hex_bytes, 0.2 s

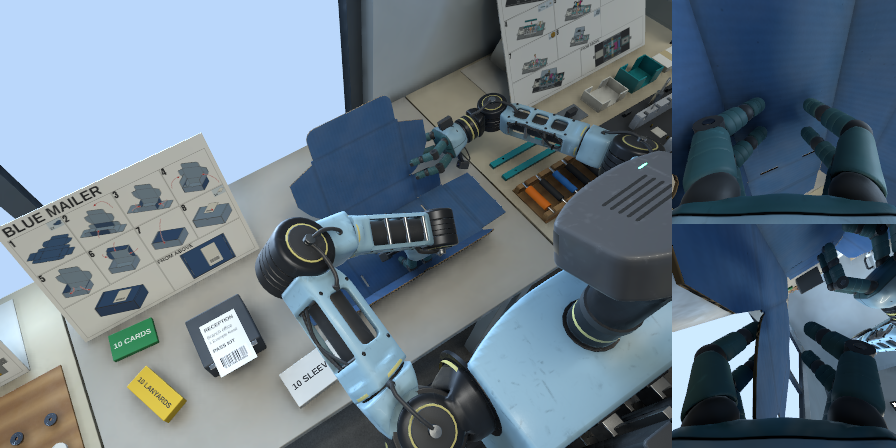R 119 863 685, -86 19 -48, 35 -47 -81, 41, tips 19 -28 131, 19 28 131, -19 28 131, -19 -28 131. L 91 943 518, -20 91 37, -44 -42 80, 39, tips 19 27 131, 19 -28 131, -19 -28 131, -19 28 131. Base. Camera 1752, -5 85 52, 100 6 0

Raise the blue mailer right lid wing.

800800800800800800A388008008008008008008008008008008008008008008008008008006FA8008008008008008008007EE7FF800800800800800800
